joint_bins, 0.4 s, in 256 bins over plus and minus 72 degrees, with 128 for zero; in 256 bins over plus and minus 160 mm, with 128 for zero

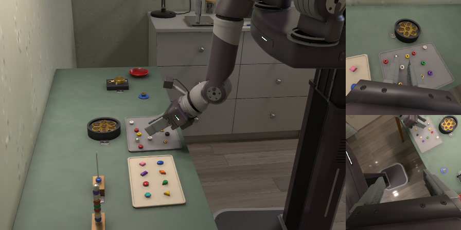R joints -13 -5 18 139 55 30 66, 280 -46 291, 6 43 -90, 98 -21 -4, 94. L joints 17 29 83 64 140 47 4, 477 207 49, 72 -27 -64, -34 -94 1, 23. Torso joints 828. Base. Camera 503 1166 582, -8 -89 -46, -100 7 3

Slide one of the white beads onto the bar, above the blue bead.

128 128 128 128 128 128 128 255 127 132 127 125 129 128 128 62 128 128 128 128
